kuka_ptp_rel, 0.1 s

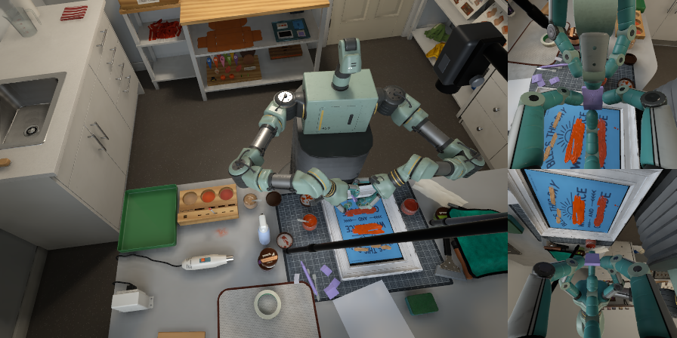R joints 89 32 -67 102 -93 92 62, 447 -3 266, -15 63 -76, -93 17 32, 29, tips 0 -23 147, 20 11 147, -19 11 147. L joints 74 44 -59 125 -110 74 -79, 440 29 229, 17 -74 -65, -77 -51 38, 28, tips 0 24 132, 19 -12 133, -16 -10 132. Torso joints 264. Base. Camera 950 -287 1280, -53 -5 -84, 0 100 -7

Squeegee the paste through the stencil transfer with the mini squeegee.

R: PTP_REL {A1 -0.41, A2 -0.31, A3 -0.22, A4 0.20, A5 -0.37, A6 -0.55, A7 0.43}
R: GRIP(28.8)
L: GRIP(13.4)
